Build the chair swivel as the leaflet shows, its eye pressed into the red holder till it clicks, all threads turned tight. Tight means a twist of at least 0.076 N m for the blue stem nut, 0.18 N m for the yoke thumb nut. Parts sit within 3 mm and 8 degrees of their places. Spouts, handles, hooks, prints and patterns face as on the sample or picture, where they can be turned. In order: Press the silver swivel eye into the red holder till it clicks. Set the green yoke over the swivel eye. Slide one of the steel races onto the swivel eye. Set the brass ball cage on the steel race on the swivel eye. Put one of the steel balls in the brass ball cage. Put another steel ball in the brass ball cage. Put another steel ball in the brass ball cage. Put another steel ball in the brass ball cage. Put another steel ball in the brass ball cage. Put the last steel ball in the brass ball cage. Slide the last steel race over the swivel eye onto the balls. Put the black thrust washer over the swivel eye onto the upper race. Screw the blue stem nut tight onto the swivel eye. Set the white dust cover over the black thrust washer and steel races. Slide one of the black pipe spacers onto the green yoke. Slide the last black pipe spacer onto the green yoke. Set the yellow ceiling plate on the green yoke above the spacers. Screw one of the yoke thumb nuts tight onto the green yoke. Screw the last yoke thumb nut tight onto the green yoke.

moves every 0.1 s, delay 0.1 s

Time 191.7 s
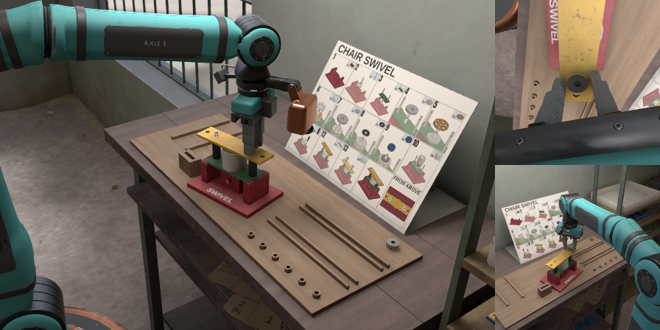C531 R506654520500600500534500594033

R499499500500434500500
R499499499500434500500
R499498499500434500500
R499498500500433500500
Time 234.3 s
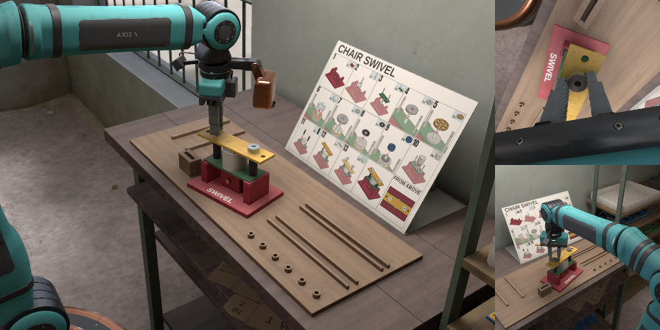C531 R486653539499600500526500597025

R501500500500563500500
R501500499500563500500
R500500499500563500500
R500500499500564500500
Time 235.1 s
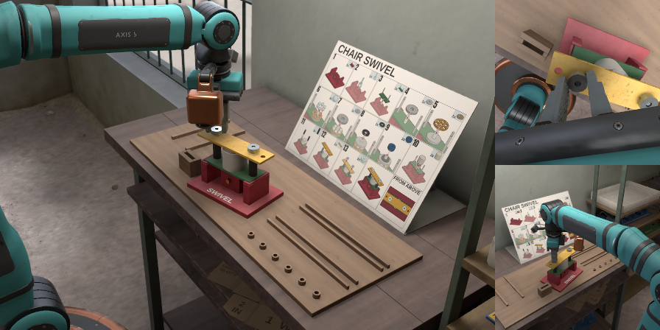C531 R486653539500600499597499475025

R500500499501542501500
R499500499501521500500
hold
hold
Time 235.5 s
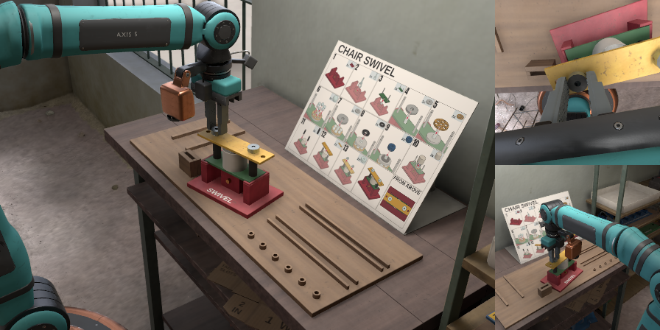C531 R486653538500600499570499428025

hold
R499499499500500500500
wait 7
R499499499500500500510
R499499500500500500508
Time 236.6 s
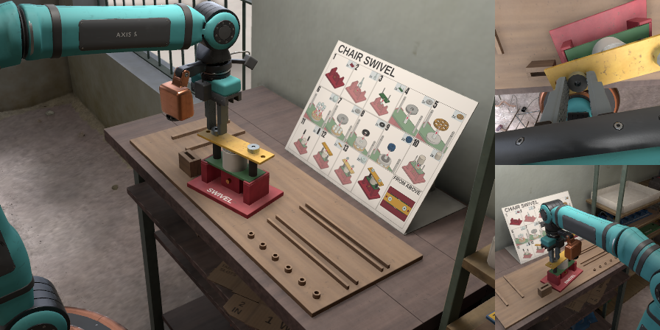C531 R486653538500600499569499428025

hold
hold
hold
R499499499501487500500
R499499499501466500500
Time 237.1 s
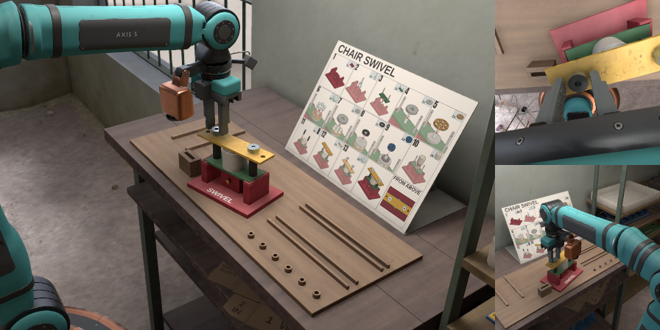C531 R486653539500600499569499428033

R499500499500447500500
R500500500500437500500
R500500500500434500500
R499499500500434500500
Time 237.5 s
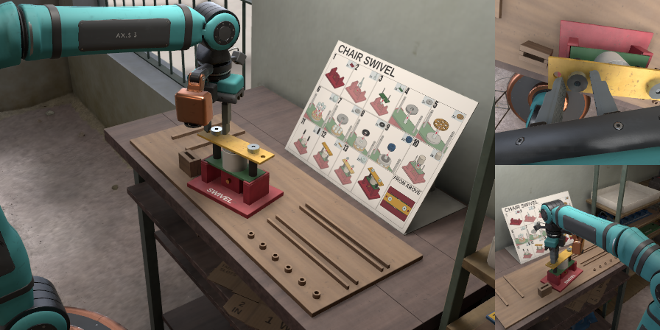C531 R486654538500600500596500473033

R498499499500434499500
R498499499500434499500
R499499499500433499500
R500499500500433500500
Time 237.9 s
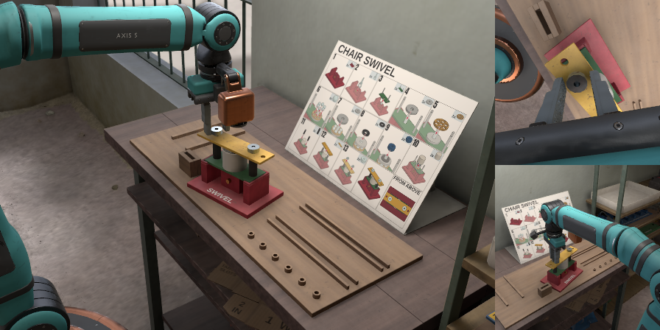C531 R486654538500600500580500560033

R499499500500433500500
R499499499500434500500
R499499499500434499500
R499499499500434499500
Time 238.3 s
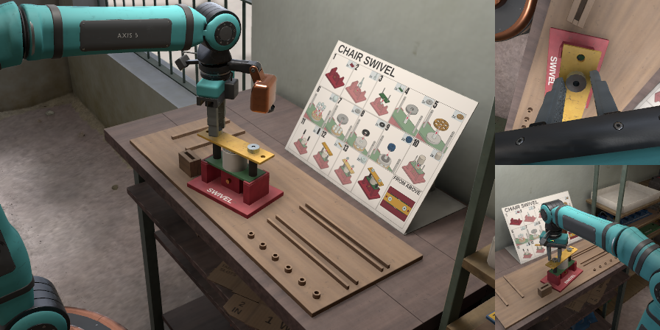C531 R486654539499600500520500598033

R499499500500433499500
R499499499500433500500
R499499499500433500500
R499500499500434500500
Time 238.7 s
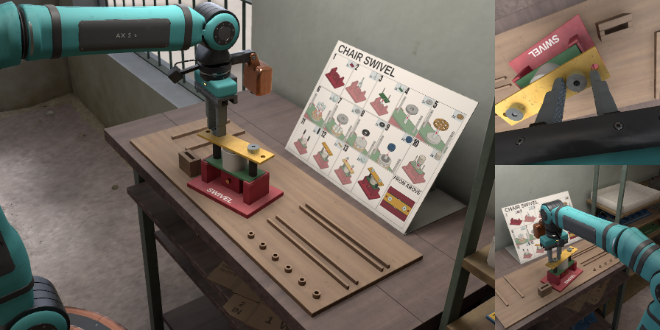C531 R486654539500600499442501581033

R499499500500434500500
R499499500500434500500
R499499500500434500500
R499500499500433500500
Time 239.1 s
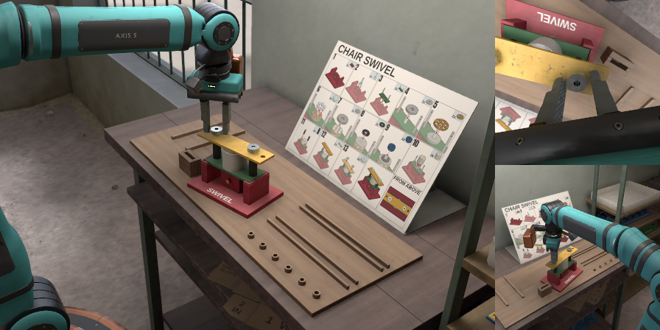C531 R486654539500600500401500513033

R499499499500433500500
R500499499500433500500
R500499499500434500500
R499500500499434500500
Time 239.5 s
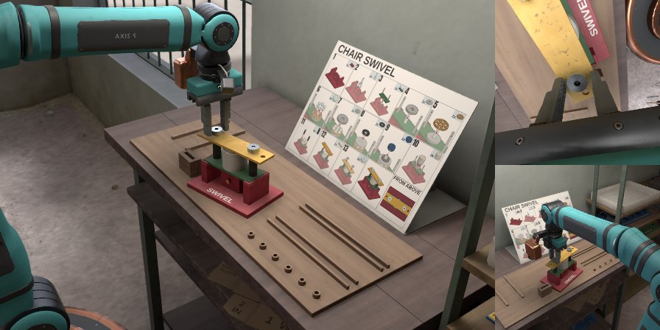C531 R486654538500600500424500436033

R499500500499434500500
R499499500499433500500
R499499499500446500500
R499499499500468500500
